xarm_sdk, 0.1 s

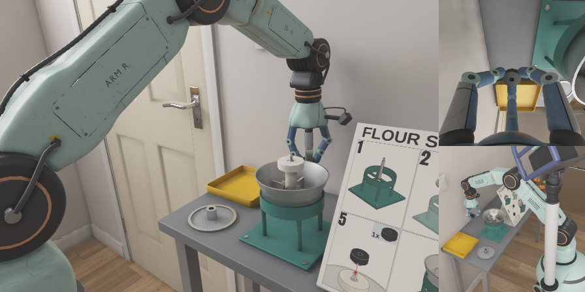R 595 94 121, 0 0 -100, -96 28 0, 25, tips 0 -21 146, 18 10 146, -18 10 146. Base. Camera 3 -443 457, 50 80 -34, 83 -56 -9
arm.set_servo_cartesian([594.8, 93.8, 121.0, -180.0, 0.0, -106.1])
arm.set_gripper_position(152)
arm.move_thumb(0.0, -21.4, 145.9)
arm.move_index(17.7, 9.8, 146.3)
arm.move_middle(-17.6, 10.3, 145.8)
base.move(0.0, 0.0, 0.0)

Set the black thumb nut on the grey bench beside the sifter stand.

arm.set_servo_cartesian([595.6, 94.9, 73.5, -179.6, 0.2, -106.1])
arm.set_gripper_position(62)
arm.move_thumb(0.0, -12.1, 142.3)
arm.move_index(4.1, 1.6, 139.2)
arm.move_middle(-5.4, 5.1, 140.6)
base.move(-0.1, 0.0, 0.0)
